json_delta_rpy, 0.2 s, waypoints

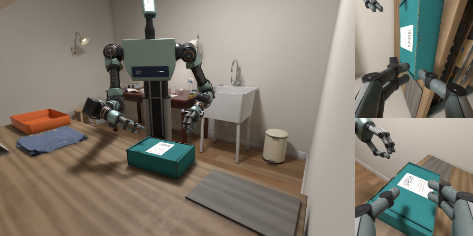R 563 6 947, 19 91 -38, 95 -8 29, 48, tips 0 -33 146, 12 32 147, -12 32 147. L 489 217 912, 81 -39 -44, -39 20 -90, 14, tips 0 16 145, 12 -15 146, -12 -15 147. Base. Camera 1339 192 1230, -96 -2 -29, -2 100 -2

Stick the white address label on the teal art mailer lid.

{"right": {"position": {"x": -7.2, "y": -42.1, "z": 16.0}, "rotation": {"roll": -5.8, "pitch": 12.0, "yaw": -10.0}, "grip": 0.39, "thumb": {"thumb_x": 0.0, "thumb_y": -0.5, "thumb_z": -0.1}, "index": {"index_x": 0.0, "index_y": 0.7, "index_z": -0.1}, "middle": {"middle_x": 0.0, "middle_y": 0.8, "middle_z": -0.1}}, "left": {"position": {"x": 1.2, "y": 0.4, "z": -1.0}, "rotation": {"roll": 0.0, "pitch": 0.1, "yaw": 0.0}, "thumb": {"thumb_x": 0.0, "thumb_y": 1.1, "thumb_z": -0.2}, "index": {"index_x": 0.0, "index_y": -0.1, "index_z": 0.0}, "middle": {"middle_x": 0.0, "middle_y": 0.5, "middle_z": 0.0}}, "base": {"forward": 0.2, "left": 0.3, "turn_left": 0.0}}
